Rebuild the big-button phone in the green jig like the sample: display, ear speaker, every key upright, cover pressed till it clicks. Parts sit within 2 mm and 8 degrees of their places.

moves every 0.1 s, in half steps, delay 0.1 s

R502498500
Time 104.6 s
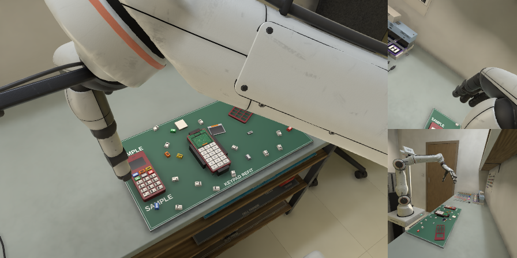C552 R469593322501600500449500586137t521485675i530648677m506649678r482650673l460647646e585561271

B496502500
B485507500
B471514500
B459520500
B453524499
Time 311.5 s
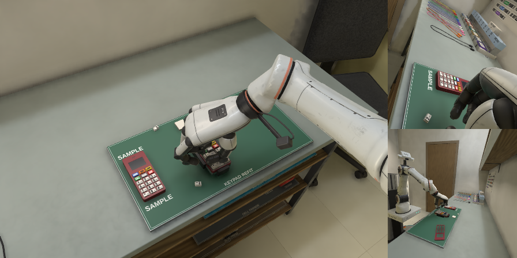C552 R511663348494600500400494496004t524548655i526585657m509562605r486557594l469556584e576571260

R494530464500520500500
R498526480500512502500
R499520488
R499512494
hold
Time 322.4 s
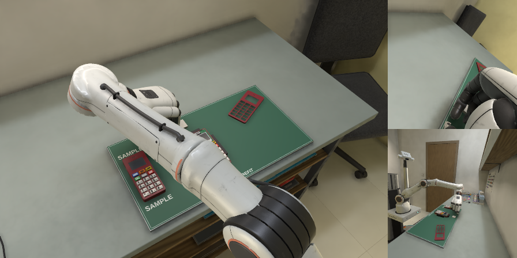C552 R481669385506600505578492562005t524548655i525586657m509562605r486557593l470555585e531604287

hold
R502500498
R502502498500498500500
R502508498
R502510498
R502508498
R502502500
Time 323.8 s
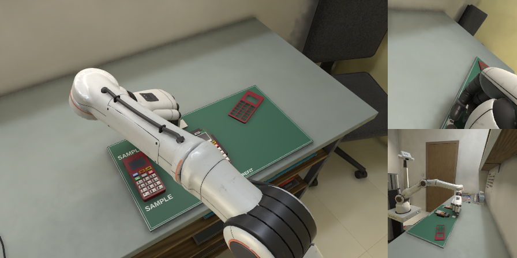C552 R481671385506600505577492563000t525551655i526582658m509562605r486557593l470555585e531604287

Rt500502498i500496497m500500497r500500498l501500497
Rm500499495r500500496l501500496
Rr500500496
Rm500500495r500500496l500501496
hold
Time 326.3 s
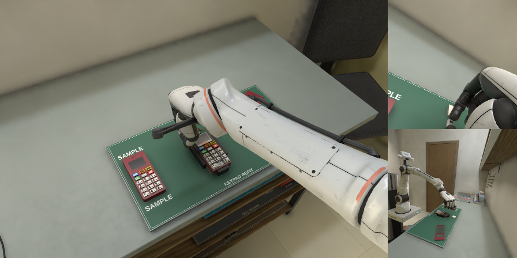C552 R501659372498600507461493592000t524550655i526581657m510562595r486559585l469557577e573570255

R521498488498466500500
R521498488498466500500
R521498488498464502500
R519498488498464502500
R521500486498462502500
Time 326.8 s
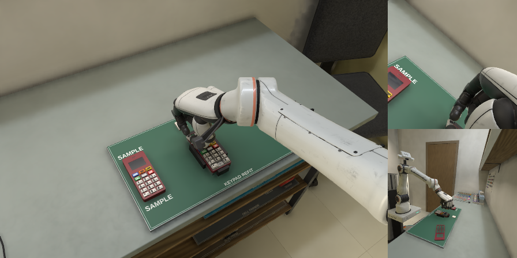C552 R506659369497600506433494574000t524550655i526581657m510562595r486559585l469557577e576569254

R522500484498458502500
R524500483498454502500
R528500483498446500500
R530500481498440500500
R532500477496436500500
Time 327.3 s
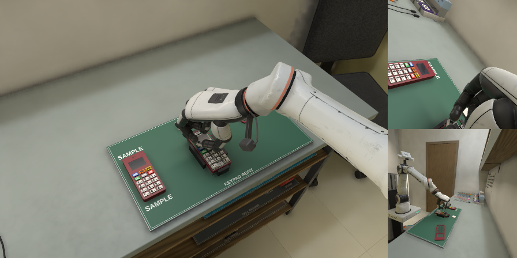C552 R512659364495600504407493536000t524550655i526581657m510562595r486559585l469557577e577570259

R534502477496434500500
R534504477496436500500
R534504477496436500500
R530502479494442499500
R524502482494450499500
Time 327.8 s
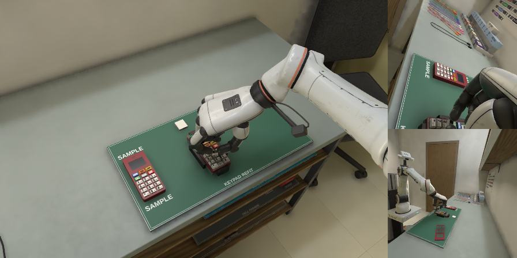C552 R521660357493600500404493473000t524550655i526581657m510562595r486559585l469557577e576574271

R517508486496464498500
R513516491496476498500
R507520493496486498500
R504518496498492498500
R502510496
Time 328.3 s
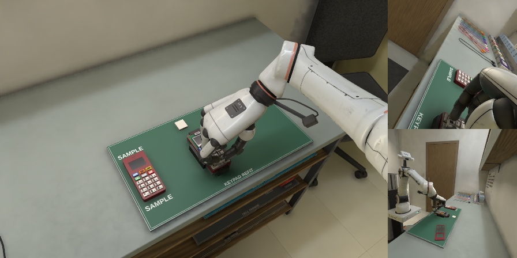C552 R524664355494600498410493457000t524550655i526581657m510562595r486559585l469557577e575577277

R502502498498500498500t501504498i501497499
hold
hold
hold
hold
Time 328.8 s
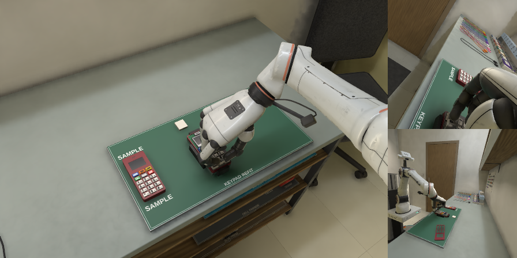C552 R524664355494600497410493458000t525551654i526582657m509562595r486559585l469557577e575577278

hold
R500500498
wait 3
R502500498
R502502498500502502500
hold
hold
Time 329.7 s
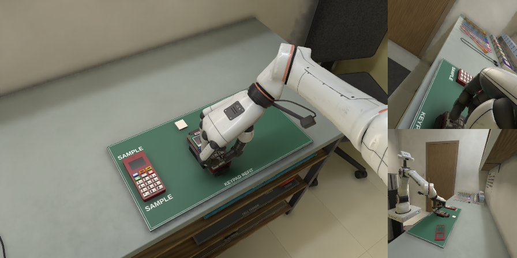C552 R524665355494600497409493458000t525551654i526582657m509562595r486559585l469557577e575577278

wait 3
Rt500502499i500498499
Rt500501500i500499500
Rt500499500i500501500
Rt500498500i500502500
hold
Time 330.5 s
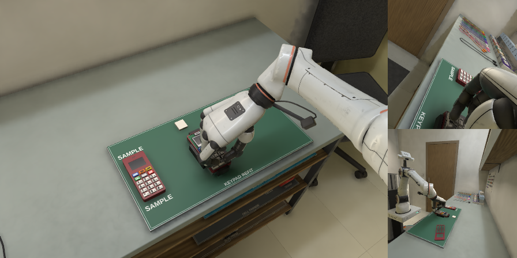C552 R524665355494600497409493458001t525550654i526582657m509562595r486559585l469557577e575577278

Rt500499500i500502500m500500504r500500503l500500502
Rm500500507r500498504l501498504
Rm499500507r500498506l501498504
Ri499500499m499500505l501499504
Rr500500503
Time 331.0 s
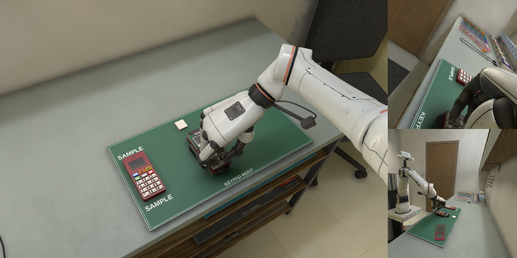C552 R524665355494600497409493458003t525549654i525584657m509562604r486557591l470555583e575577278

Rm500500502r500500503l500500502
R502494498
R502484498
R502472502
R505464510
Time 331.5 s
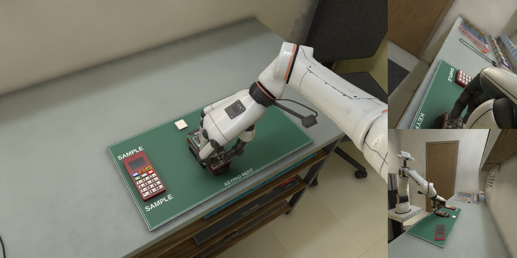C552 R524661355493600497409493458003t525549654i525585657m509561605r486557594l469555584e575577277

R510464521
R517468534
R515478533
R508490515
hold
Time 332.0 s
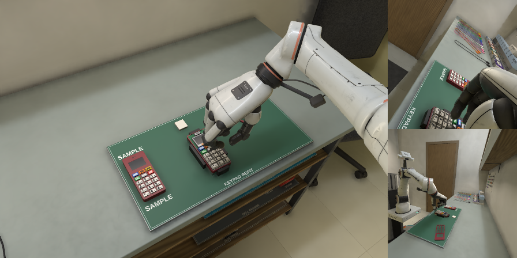C552 R526655362493600497409492458003t525549654i525585657m509561605r486557594l469555584e576579282

hold
R502498498
Rt500499502i500502503m500500502
Rt500490511i498515514m499502513
Rt499470521i499536521m498519547
Rt499453520i503552516m498559567
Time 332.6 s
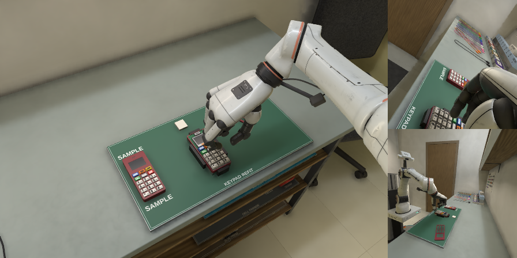C552 R527655362494600497409493458027t524536667i523604673m508564625r486557594l469555584e576579282

Rt500450509i508543505m499579554
Rt498467499i506520499m501556523
Rt498484497i506508498m502531502
Rm502513499
Rm501509499
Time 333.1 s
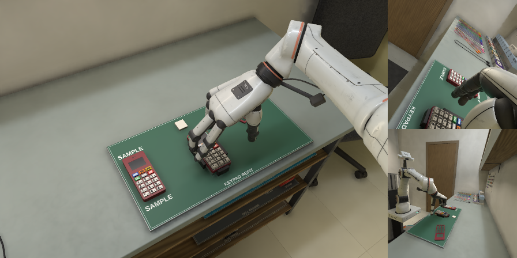C552 R527655362494600497409493458137t522484675i533648677m508646678r486557594l469555584e576579282

Rt500501500i501499500m501500499
R505494508500504500500t500506502i500493501m500492500
R510490519500512500500t500512501i500488501m500488500
R515490529500518498500t499515501i500487500m500488500
R515490535502522498500t499511500i500489500m500488500
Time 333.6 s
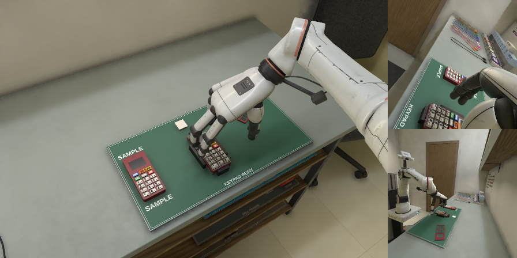C552 R528654366494600497406493466118t522497677i534635678m509636678r486557594l469555584e576580283

R518490544502526500500t500510500i500489500m500488500
R523494552502532500500t500511500i500488500m500488500
R528496560500536498500t500511500i500489500m500488500
R530496563502538498500t500510500i500489500m500488500
R531496565504540498500t500509500i500488500m500488500
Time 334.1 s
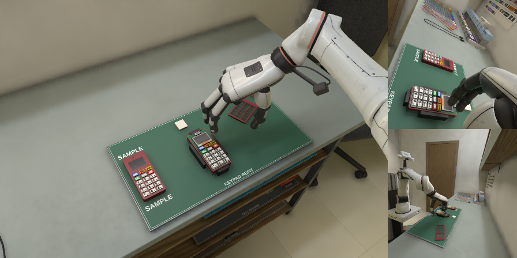C552 R535652381495600497400495495083t521513677i533617678m509617678r486557594l469555584e579582287

R529498567504540498500t500509500i500488500m500488500
R529498567504540500500t500509500i500495500m500495500
R531500569504542500500t500509500i500496500m500496500
R528504564504538498500t500502499i500497499m500498499r500500499l501501499
R525510554504532498500t500499500i500499500m500499500r500501500l501501500
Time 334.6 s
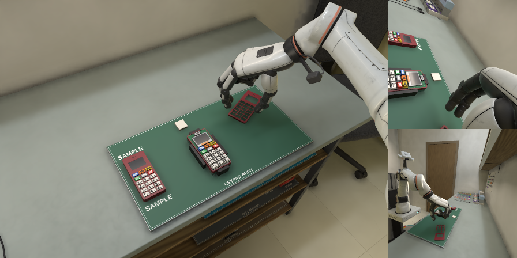C552 R543653401497600499406498534058t521525676i533605678m509605677r486557593l470555584e581585291

R521516548504530498500t500499500
R518518542506526499500t500505500i500499500m500499500r500500499l500500499
R513520533506520499500t500504500i500499500m500499500r500499500l500500501
R512520523504514500500t500503500i500498500m500498500l501500500
R507518513502510498500i501500500m500501500r500500501l500500501
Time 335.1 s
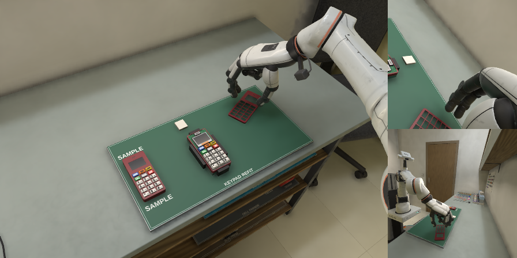C552 R547658410497600501414498551055t521528677i533604678m509604678r486557594l470556584e582587294

R505514510502508498500i500501500m500501500
R503510506i500501500m500501500
R502510502502502500500
R500506500l501500500
hold
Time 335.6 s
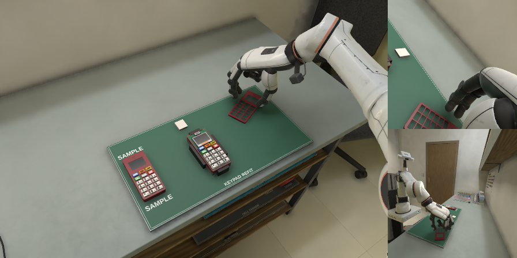C552 R548662412498600501416498555056t521528677i534605678m509605678r486557594l469556584e582588295

hold
R502502498
R502506498
R500512498
R500516498
R500514498
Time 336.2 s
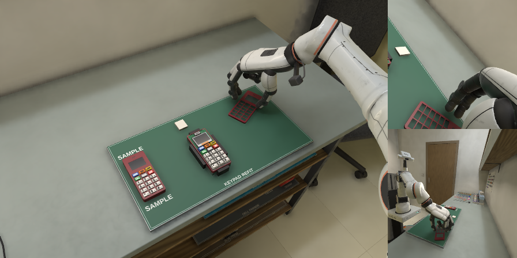C552 R548664412498600501416498555056t521528677i534605678m509605678r486557594l470556584e582588295

R500506498
hold
hold
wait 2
Rt500505500i500495500m500495500
hold
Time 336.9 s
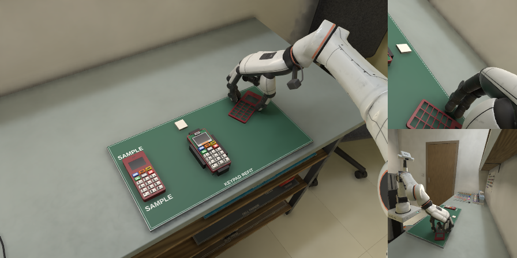C552 R548666412498600501416498555050t521531677i534602678m509602678r486557594l470556584e582588295

Rt500505500i500495500m500495500
Rt500504500i500495500m500495500
Rt500504500i500495500m500495500
Rt500504500i500495500m501500500
R502500498t500505500i500495500m500501500
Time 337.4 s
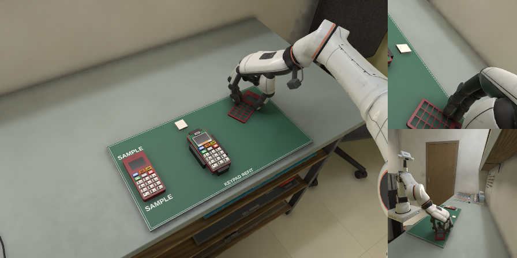C552 R548665412498600501416498555041t522535677i534595678m509599678r486557594l470556584e582588295

Rt500505500i500499500
Rt500505500
Rt500502499i500497499m500499499
Rt500505499i499495499m500497499r500500498l500500499
Rt500508498i499493499m500495499r500500496l500500496
Rr500500496l501501496
Rr500500496l501501496
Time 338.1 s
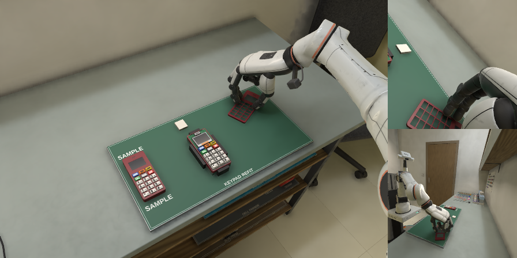C552 R548665412498600501416498555038t521538677i534595679m509599678r486557590l470556581e582588295

Rr500500496l501501496
Rr500500496
Rr500501496l500501497
R500496498r500501496l500501497
R500490498
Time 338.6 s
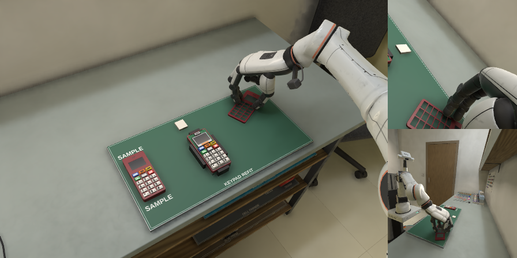C552 R548665412498600501416498555038t521538677i534594679m509599678r486557584l470558576e582588295

R500482498r499501496l500501497
R502478498
R502482498t501504499i500497499m500498499r500502498l500501498
Rt500496501i501499500m500499500r500499513l501497511
R500496498t500499502i501497501m500497501
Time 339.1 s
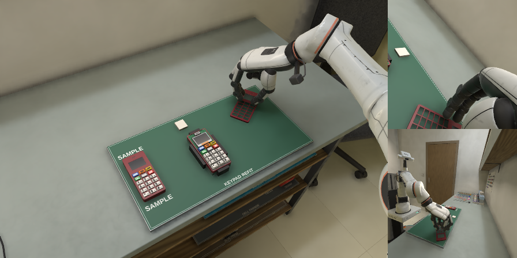C552 R548662412498600501416498555025t522545676i534588677m509594677r486557588l470556579e582588295

Ri500498501m500497501
Rt500503500i500496500m500496500
R500498498t500506500i500494500m500495500
Rm500495500
Rt500504500i500495500m500495500
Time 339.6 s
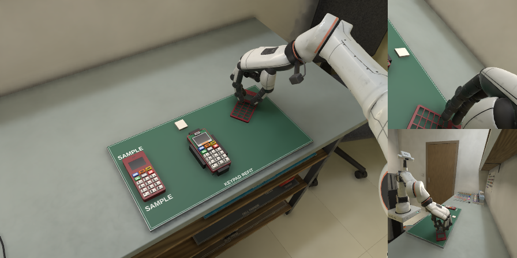C552 R548662412498600501416498555014t522549677i534582678m509587678r486557594l470556584e582588295

Rt500505500i500494500m500495500
Rt500505500i500494500m500495500
Rt499505500i500494500m500495500
Rt499505500m500495500
R500492498t500494500i499510500m500504500
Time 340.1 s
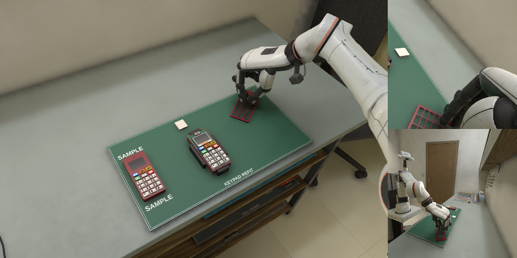C552 R548662412498600501416498555000t521557677i534573679m509579678r486557594l470556584e582588295

R500480498t500487500i500517501m500511500
R500474498t500481500i500520500m500516500
R500478498500498500500t500481500i500519499m500517500
R500490500500494500500t500484500i500515499m500515500
R500496500500490500500m500509500
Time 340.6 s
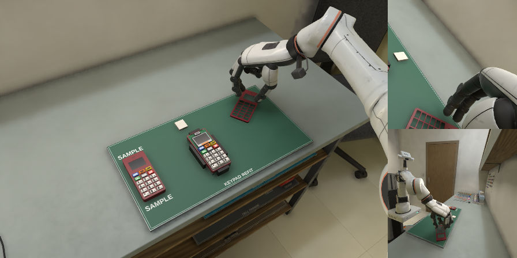C552 R548657412498600501415498552051t521531677i534602678m509603678r486557594l470556584e582588295

R500498500500486500500
R500498502500486500500
R500504502500488500500
R500514500500492502500
R500520500500496502500
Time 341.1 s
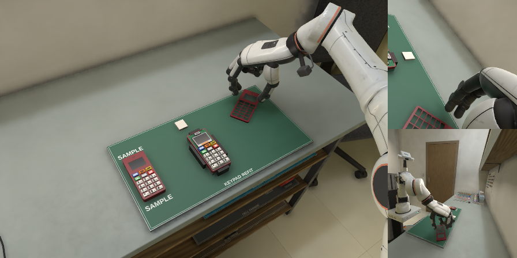C552 R548659413498600501410498543055t521528677i534604678m509605678r486557594l470556584e582592299

R500518498500498500500
R500512498
R500504498
hold
hold
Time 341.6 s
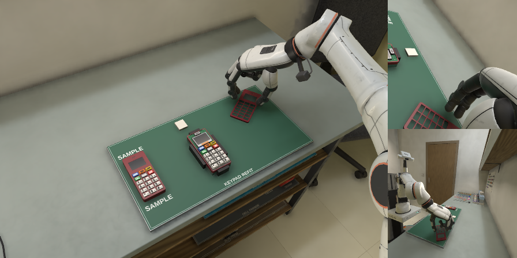C552 R548662413498600501409498542055t521528677i534604678m509605678r486557594l470556584e582592300

hold
hold
hold
R500496496
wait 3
R500502500
R500508500
R500514498
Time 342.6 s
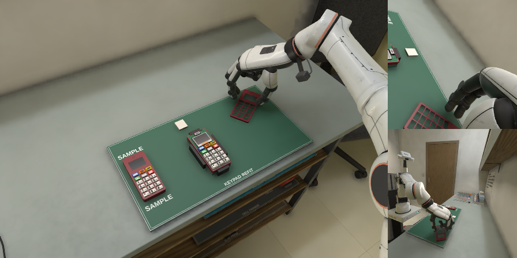C552 R548663413498600501409498542055t521528677i534604678m509605678r486557594l470556584e582592300

R500516496
R500512498500500500500
R500506500
hold
hold
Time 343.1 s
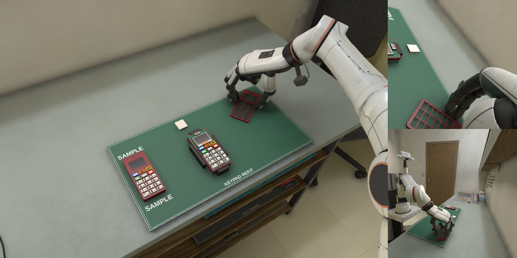C552 R548666413498600501409498542055t521528677i534604678m509605678r486557594l470556584e582593300

Rt500502500i500497500m500497500
Ri500495500m500495500
Ri500495500m500495500
Ri500495500m500495500
Ri500495500m500495500
Ri500495500m500495500
Ri500495500m500501500
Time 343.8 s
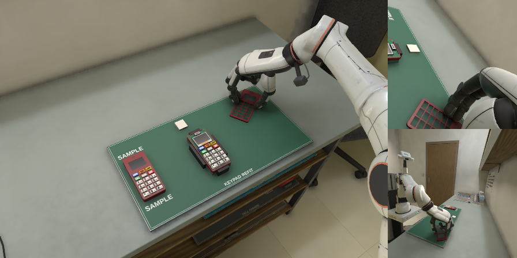C552 R547666413498600501409498542046t521529677i534596678m509598678r486557594l470556584e582593300

Ri500495500m500501500
Ri500494500
Rt500506499i499498499m500497499r500500499
Rt501510499i499497499m500495499r500500496l500500497
Rm500495499l501500496
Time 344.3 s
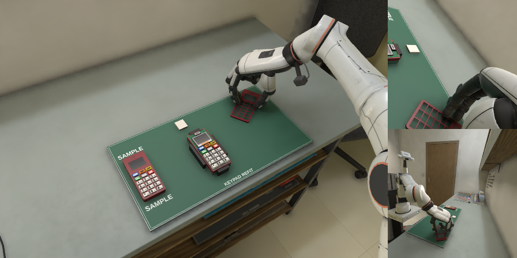C552 R547665413498600501409498542039t521535676i534592678m509596678r486557591l470556582e582593300

R502500498t501507499r500500496l501501496
Rr500500496l501501496
Rr500501496
Rr500501496l500501497
Rr500501496l500501497
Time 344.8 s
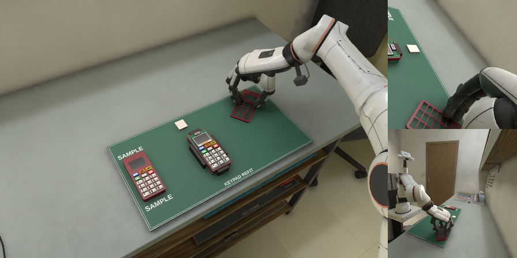C552 R548665413498600501409498542038t522535676i534593678m509596678r486558586l470557577e582593300

R502498498
R502492498r500501496l500501497
R500484498
R500480498
R500480498r499502498l500501499
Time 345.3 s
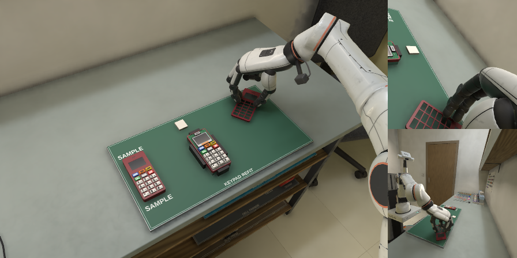C552 R548663413498600501409498542038t521535676i534592678m509596678r486559581l469559573e582592300

R500486498
hold
hold
hold
R500488498
R500474496
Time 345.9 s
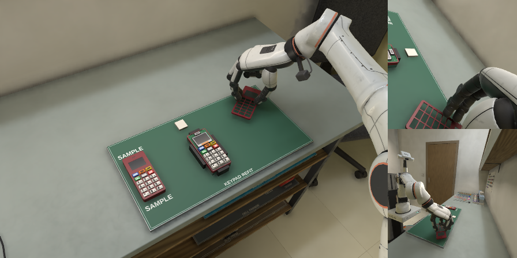C552 R548662413498600501409498542038t521535676i534592678m509596678r486560580l469560573e582592300

R495462490500496500500
R488460481500490500500
R476470462500478500500
R464482445500468500500
R451490429500458500500
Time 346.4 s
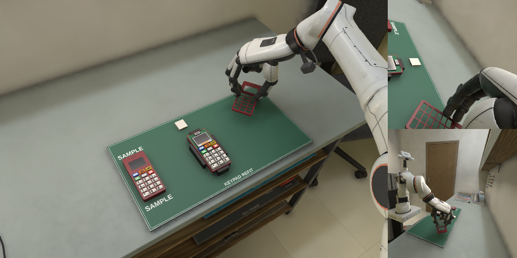C552 R544654407498600501405497532038t521535676i534592678m509596678r486560580l469560573e581590297

R441494413498450500500
R437496408498446500500
R439496408496444498500
R439498408496444498500
R441502411496448500500
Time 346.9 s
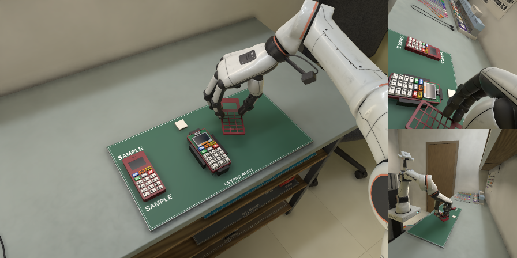C552 R528652385498600501401498484038t521535676i534592678m509596678r486560580l469560573e575586291

R448504421496454500500
R457504436496462498500
R469510455494474501500
R481516470494482501500
R490518483496490500500
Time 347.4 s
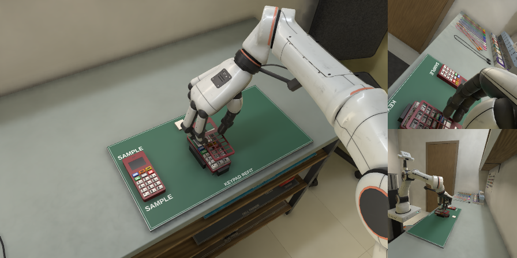C552 R517654368498600500413498451038t521535676i534592678m509596678r486560580l469560573e570585289

R495514490498496500500
R500506496
R500502498
hold
R502498498
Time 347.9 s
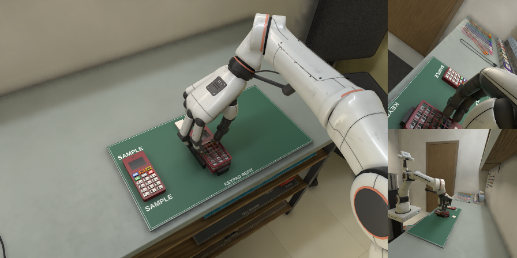C552 R515657366498600498414497449038t521535676i534592678m509596678r486560580l469560573e569585289

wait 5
R502500500
hold
hold
hold
R500500498502500500500
R500502498502500498500
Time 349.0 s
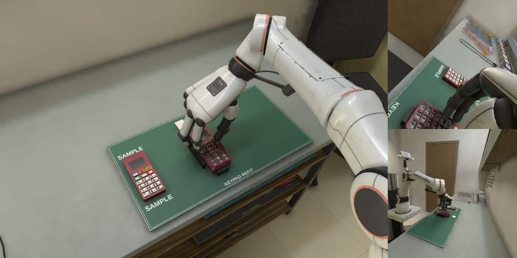C552 R516657366498600499414498449038t521535676i534592678m509596678r486560580l469560573e569585289

R502506498
R502508498
R502508498
R500504498
R502502498
